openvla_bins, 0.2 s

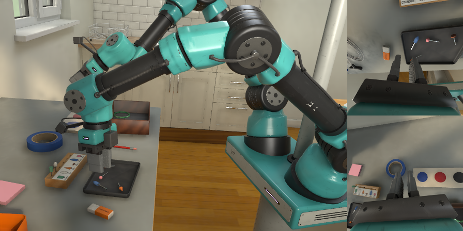R -334 -118 1059, -81 58 12, -13 -37 92, 13. L -190 127 799, 0 97 24, 39 -22 89, 23. Camera 509, 7 -93 -37

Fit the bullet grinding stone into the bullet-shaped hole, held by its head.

128 128 128 128 128 128 36 119 135 142 135 144 123 62
